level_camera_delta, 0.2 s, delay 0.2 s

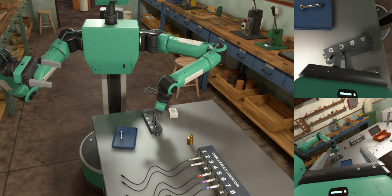R -336 411 843, 99 17 2, -2 20 -98, 110. L 68 741 1045, -25 97 5, 21 1 98, 12. Camera 792, 2 51 86, 100 -4 0

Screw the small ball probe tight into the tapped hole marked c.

R500500500 L499500505500426501498
